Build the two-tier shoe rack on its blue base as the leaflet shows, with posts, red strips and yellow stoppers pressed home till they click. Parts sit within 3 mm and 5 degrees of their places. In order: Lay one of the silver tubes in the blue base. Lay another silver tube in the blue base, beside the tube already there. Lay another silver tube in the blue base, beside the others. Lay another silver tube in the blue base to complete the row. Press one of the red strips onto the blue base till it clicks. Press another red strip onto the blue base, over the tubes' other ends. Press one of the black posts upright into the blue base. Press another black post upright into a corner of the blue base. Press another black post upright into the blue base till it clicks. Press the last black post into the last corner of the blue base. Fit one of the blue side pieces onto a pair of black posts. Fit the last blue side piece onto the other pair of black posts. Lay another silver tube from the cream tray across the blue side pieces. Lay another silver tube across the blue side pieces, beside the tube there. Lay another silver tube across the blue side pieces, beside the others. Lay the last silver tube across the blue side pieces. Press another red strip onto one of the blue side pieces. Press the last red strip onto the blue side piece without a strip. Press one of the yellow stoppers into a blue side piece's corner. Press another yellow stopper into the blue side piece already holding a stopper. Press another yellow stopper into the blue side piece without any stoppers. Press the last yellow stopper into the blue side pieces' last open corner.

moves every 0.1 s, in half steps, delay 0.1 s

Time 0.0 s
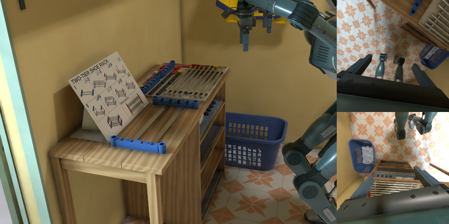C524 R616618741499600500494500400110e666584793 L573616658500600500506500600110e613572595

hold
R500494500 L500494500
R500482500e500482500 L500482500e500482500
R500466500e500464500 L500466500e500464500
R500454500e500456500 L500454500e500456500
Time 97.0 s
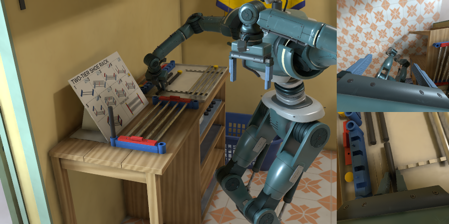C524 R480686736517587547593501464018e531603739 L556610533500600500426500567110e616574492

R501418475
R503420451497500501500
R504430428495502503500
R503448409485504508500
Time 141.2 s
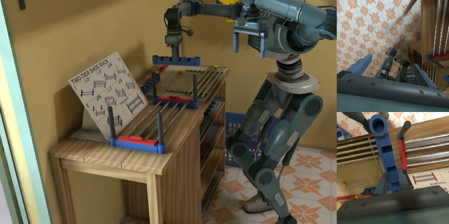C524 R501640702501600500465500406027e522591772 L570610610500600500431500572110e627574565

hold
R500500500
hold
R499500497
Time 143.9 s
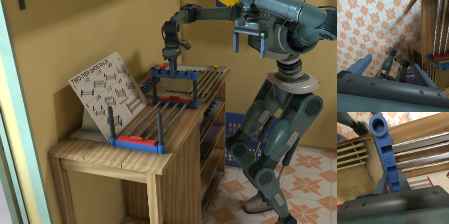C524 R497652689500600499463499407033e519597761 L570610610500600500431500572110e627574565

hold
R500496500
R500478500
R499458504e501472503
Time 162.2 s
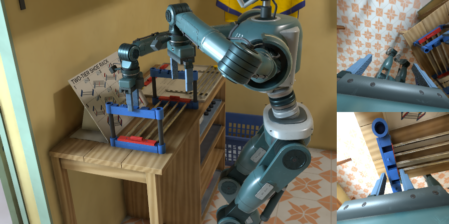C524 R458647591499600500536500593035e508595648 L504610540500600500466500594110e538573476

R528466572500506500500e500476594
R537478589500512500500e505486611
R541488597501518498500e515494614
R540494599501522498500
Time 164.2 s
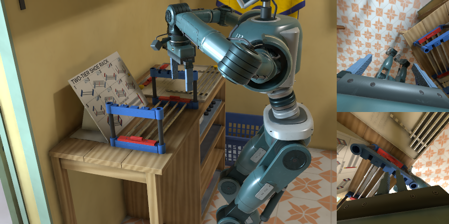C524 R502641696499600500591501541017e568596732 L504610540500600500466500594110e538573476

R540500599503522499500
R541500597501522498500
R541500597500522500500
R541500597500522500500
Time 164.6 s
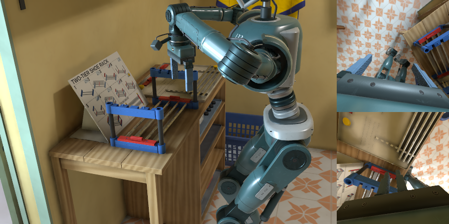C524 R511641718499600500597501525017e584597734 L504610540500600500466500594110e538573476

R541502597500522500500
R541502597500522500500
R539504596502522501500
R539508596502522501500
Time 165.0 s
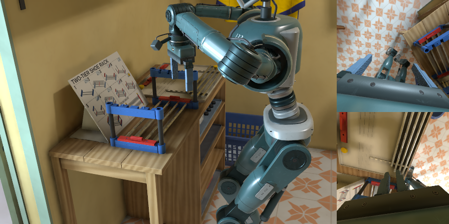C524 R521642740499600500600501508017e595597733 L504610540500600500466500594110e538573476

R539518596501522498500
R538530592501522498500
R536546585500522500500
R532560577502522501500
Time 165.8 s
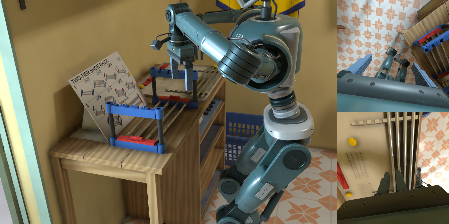C524 R534667772500600500597500475017e597598733 L504610540500600500466500594110e538573476

R505584512502518501500
R503562505500514500500
R502536501500508500500
R500514500
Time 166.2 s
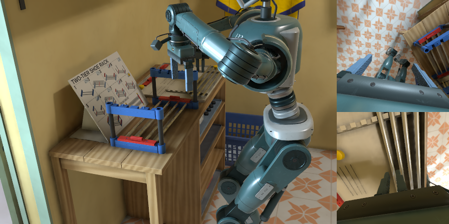C524 R535682774500600500594500465017e592600734 L504610540500600500466500594110e538573476

hold
hold
R499516497
R498530499
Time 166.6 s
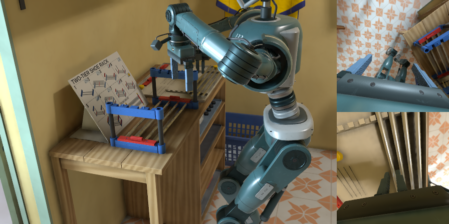C524 R535683774500600500594501465017e592600734 L504610540500600500466500594110e538573476

R498534499
R500532500
R502528501
R500522500
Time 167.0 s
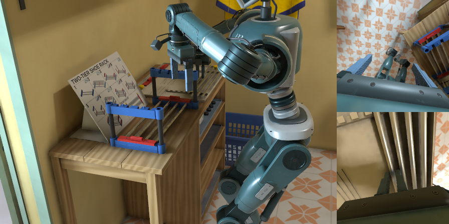C524 R534690774499600500594501465017e589602734 L504610540500600500466500594110e538573476

R500512500
R500504500
hold
R500500500500500500483
hold
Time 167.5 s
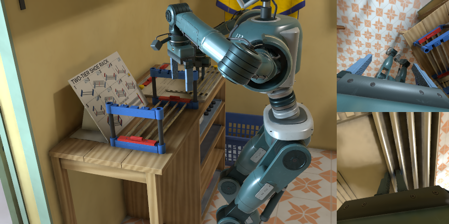C524 R534692774500600500594501465016e588602734 L504610540500600500466500594110e538573476

hold
hold
hold
hold
R500480500
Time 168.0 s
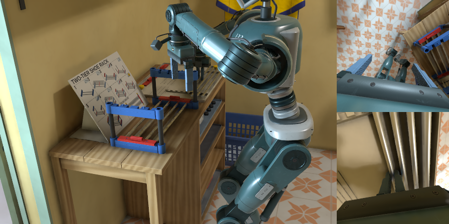C524 R534692774499600500594501465011e588602734 L504610540500600500466500594110e538573476

R500456500
R500432500
R497414497
R495404490
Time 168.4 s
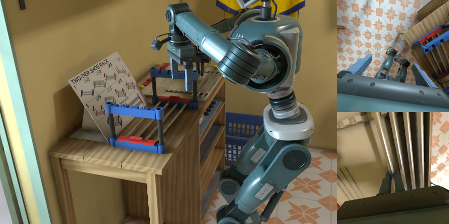C524 R534681774499600501594501465011e594599734 L504610540500600500466500594110e538573476

R491402482
R483402474
R474408463
R466420447
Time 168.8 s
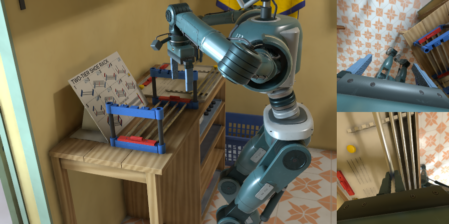C524 R531659769499600501594501465011e598597733 L504610540500600500466500594110e538573476

R461432436
R454444427
R449458421
R445472416500502500500
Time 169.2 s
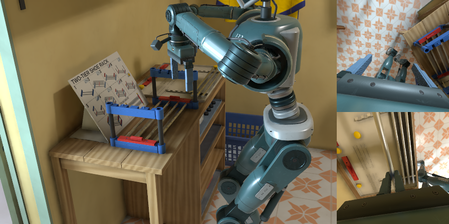C524 R522645754499600501594501465011e594597734 L504610540500600500466500594110e538573476

R445482414
R446490412
R444494411
R443496413e440500498 Le500500500
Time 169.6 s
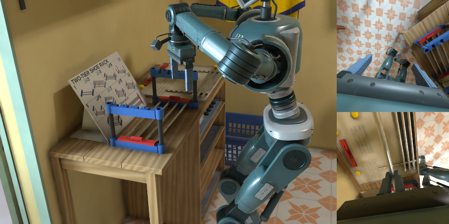C524 R510641735499600501593501464011e583599734 L504610540500600500466500594110e538573476

R443496413
R444494411
R446496412
R446494412
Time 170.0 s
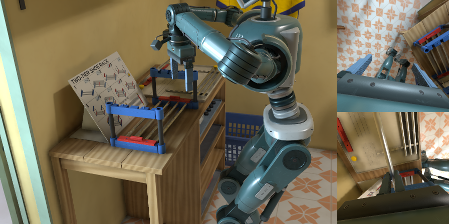C524 R498640715499600501593501464011e567599732 L504610540500600500466500594110e538573476

R443494413
R444496411e422496474
R444498411
R447500416
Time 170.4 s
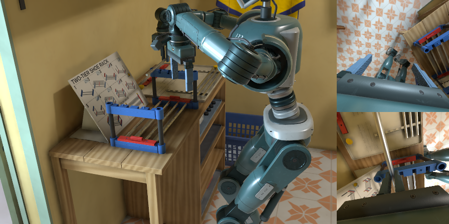C524 R485639695500600501593501464011e549599726 L504610540500600500466500594110e538573476

R449504421
R461508437
R475510461
R489506482
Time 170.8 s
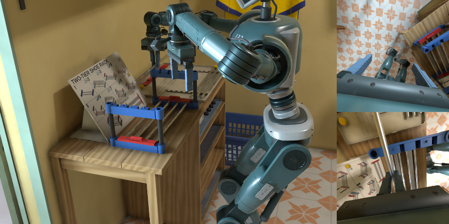C524 R475640679500600501593501464011e537600718 L504610540500600500466500594110e538573476

R497502495
hold
hold
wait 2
R501500503500502500500
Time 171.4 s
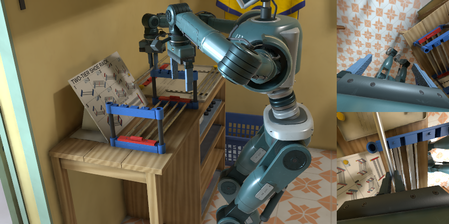C524 R475641678499600500593501464011e537600718 L504610540500600500466500594110e538573476

hold
hold
hold
R491500481
R483502459
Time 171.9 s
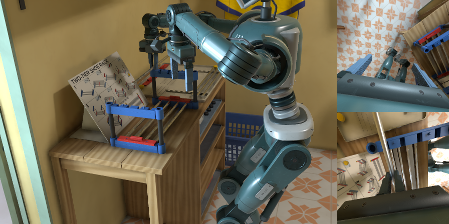C524 R475641678499600500593501463011e536600717 L504610540500600500466500594110e538573476

R476502442503500499500
R474502435
R474500435503500499500e456492455
R475502438e461492456
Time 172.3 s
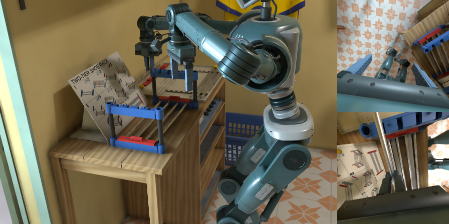C524 R469641665500600502593500463011e526599708 L504610540500600500466500594110e538573476

R478502443502498501500e465494458
R479506447
R480506450502500501500
R484510457
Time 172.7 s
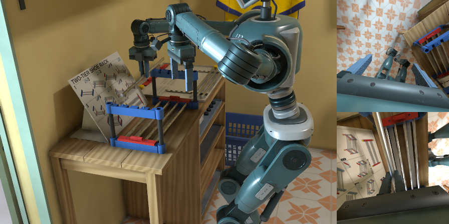C524 R464642652501600503593500464011e519599698 L504610540500600500466500594110e538573476

R489516469
R493520481
R497522491
R499522497
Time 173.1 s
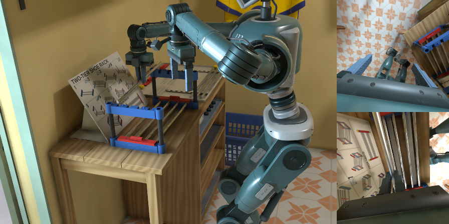C524 R462646646501600504593501463011e517601694 L504610540500600500466500594110e538573476

R499520497
R499516496
R499512496497500501500
R498510499496500501500
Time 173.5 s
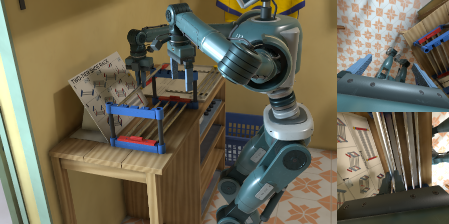C524 R462650645501600503593501463011e517603694 L504610540500600500466500594110e538573476

R499510502496500501500
R500510500496500501500
R500506500497500501500
hold
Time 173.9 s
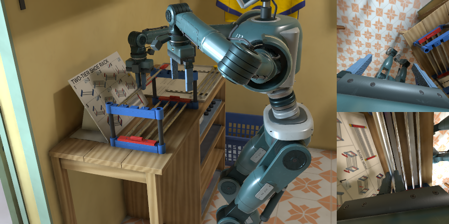C524 R462652646500600500593500463011e518604695 L504610540500600500466500594110e538573476

R500500500
hold
R500500500500500500510
R500500500500500500508
hold
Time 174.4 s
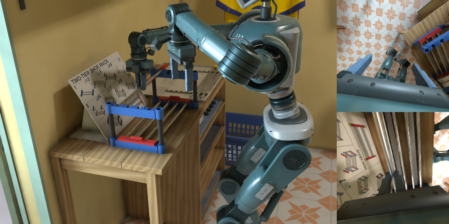C524 R462652646499600500593500463019e518604695 L504610540500600500466500594110e538573476

hold
R500498500
R500480500
R503460503
R518452524
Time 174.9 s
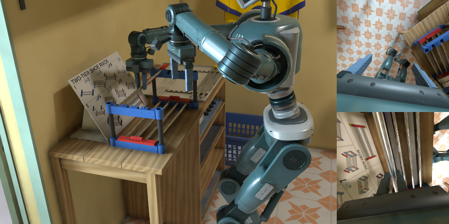C524 R462649646499600500593501463019e518603696 L504610540500600500466500594110e538573476

R533454550
R544466573e547484565
R554480582e559486573
R559490587
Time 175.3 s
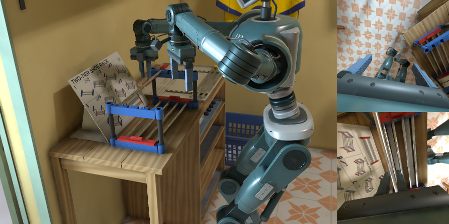C524 R470641658499600500593501463019e527599709 L504610540500600500467500594110e538573476

R558494589
R558498589
R558502589
R558502589
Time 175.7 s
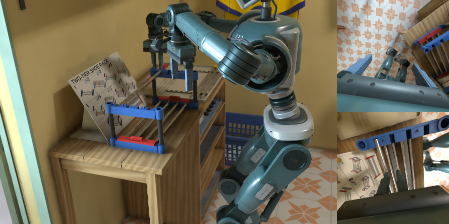C524 R483640678499600500593501463019e545600723 L504610540500600500466500594110e538573476

R558502589
R559502587
R558502589
R558502589
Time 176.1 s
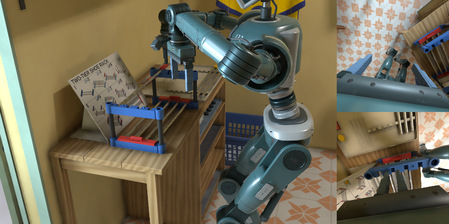C524 R496640698499600500593501463019e565600731 L504610540500600500466500594110e538573476

R559502587
R559502587
R556502589
R556502589
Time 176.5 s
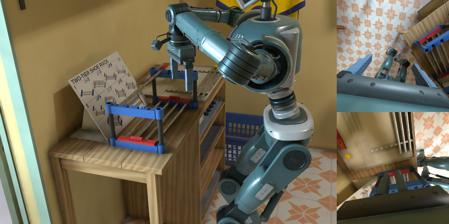C524 R509641718499600500593501463019e583599734 L504610540500600500466500594110e538573476

R558504589
R558508589
R557514587502498501500
R555526584
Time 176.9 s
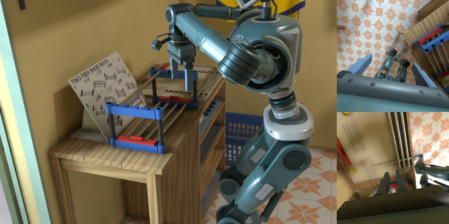C524 R521642738499600500593501464019e598596733 L504610540500600500466500594110e538573476

R552538581
R548554574
R542568566e520502496
R534582553
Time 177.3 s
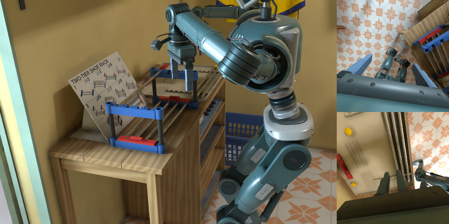C524 R534654757499600500593501464019e605595731 L504610540500600500466500594110e538574476

R525590539
R517596526
R510594516
R506576508
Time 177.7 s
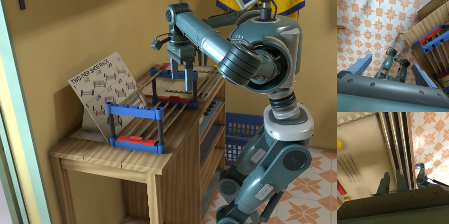C524 R538673763499600501593501464019e602596732 L504610540500600500466500594110e538574476

R501550503
R500524500
hold
hold
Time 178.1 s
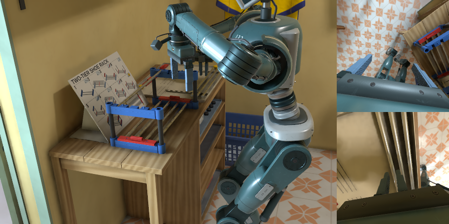C524 R538682764499600501593501464019e600597732 L504610540500600500466500594110e538574476

hold
hold
hold
R498500499
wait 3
R500516500
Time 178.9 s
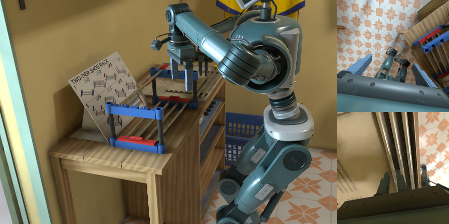C524 R538682764499600501593501464019e600597732 L504610540500600500466500594110e538574476

R500530500
R500534500
R500532500
R500528500
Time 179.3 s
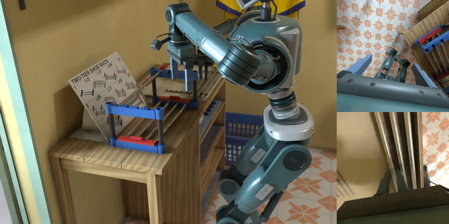C524 R538689763499600501593501464019e597599733 L504610540500600500466500594110e538574476

R502522501
R500512500
hold
hold
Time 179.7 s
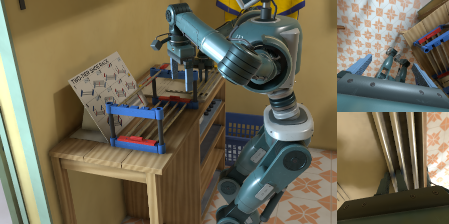C524 R538692764499600501593501464019e596599733 L504610540500600500466500594110e538574476

R500500500500500500481
hold
hold
hold
hold
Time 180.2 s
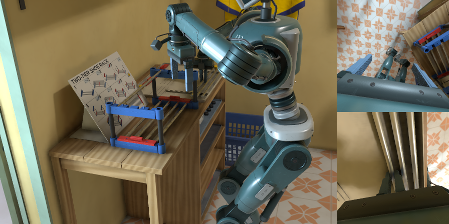C524 R538692764499600501593501464011e596599733 L504610540500600500466500594110e538574476

hold
R500480500
R500454500
R500428500
R501410498
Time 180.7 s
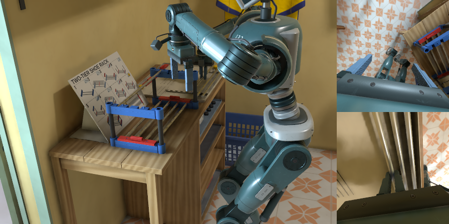C524 R538683763499600501593501464011e600597733 L504610540500600500466500594110e538574476

R497400495
R493396487e525496495
R484398476e516500497
R478402464e504502499
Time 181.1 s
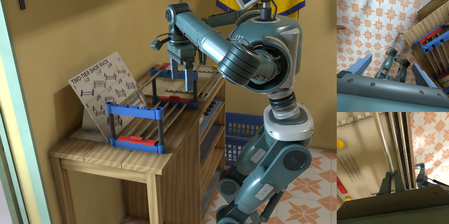C524 R536660760499600501593502464011e606595731 L504610540500600500467500594110e538573476

R470414449
R461426436
R452444424
R448460417
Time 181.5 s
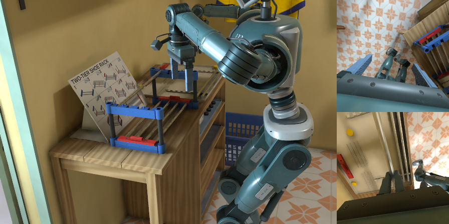C524 R528643747499600501593501464011e602596732 L504610540500600500466500594110e538573476

R446476410
R445488407498500499500
R443496407
R445500409
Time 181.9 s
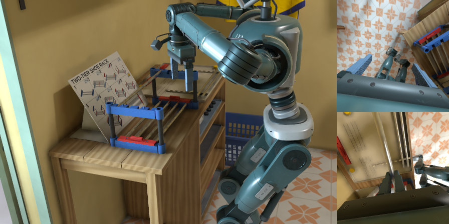C524 R516640726499600501593501464011e590597734 L504610540500600500466500594110e538573476

R445502409
R443502407e419504498
R445502407e418502493
R445502407e414504486
